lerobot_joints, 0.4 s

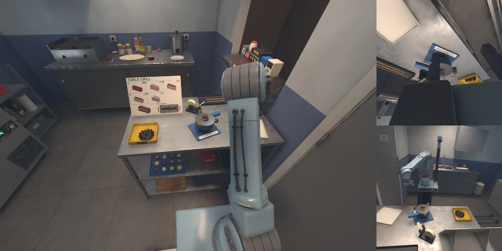R joints -7 35 -40 95 7 70 61, 554 -177 1092, 0 0 -100, -85 52 0, 72. Torso joints 591. Base. Head -6 44. Camera 22 177 1583, 71 -7 -70, -10 -100 0
{"j1.pos": -7.1, "j2.pos": 35.2, "j3.pos": -40.5, "j4.pos": 94.7, "j5.pos": 6.7, "j6.pos": 70.0, "j7.pos": 60.8, "grip.pos": 100, "t1.pos": 591.4, "forward.pos": 0.0, "left.pos": 0.0, "turn_left.pos": 0.0, "pan.pos": -5.6, "tilt.pos": 44.2}

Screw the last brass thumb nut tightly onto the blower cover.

{"done": true}
